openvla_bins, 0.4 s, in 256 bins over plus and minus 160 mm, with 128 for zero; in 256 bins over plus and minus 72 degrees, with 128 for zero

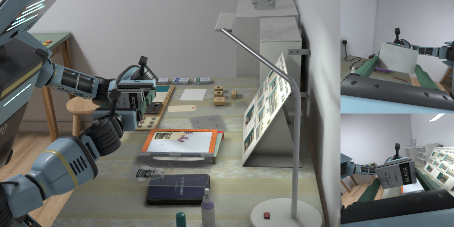R -127 -23 1346, 17 -39 90, 98 1 -18, 96. L -119 -37 1392, -17 38 -91, -98 -1 18, 98. Base. Camera 808, -7 -92 -40

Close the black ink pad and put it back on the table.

127 120 129 144 128 125 185 126 125 122 115 128 130 185 128 128 128
